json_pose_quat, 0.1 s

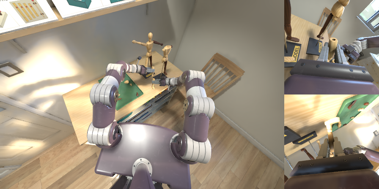R 582 -13 109, 23 87 -43, -84 40 37, 19. L 643 15 191, 36 -88 -30, -80 -46 39, 24. Base. Camera 12 10 801, 51 8 -86, 15 -99 0
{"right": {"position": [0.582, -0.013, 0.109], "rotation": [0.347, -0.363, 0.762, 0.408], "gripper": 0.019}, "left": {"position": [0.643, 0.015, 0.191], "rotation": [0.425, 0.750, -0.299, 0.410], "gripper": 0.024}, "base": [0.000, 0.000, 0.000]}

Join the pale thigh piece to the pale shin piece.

{"right": {"gripper": 0.000}, "left": {"position": [0.627, -0.002, 0.200], "rotation": [0.450, 0.725, -0.342, 0.394], "gripper": 0.000}}
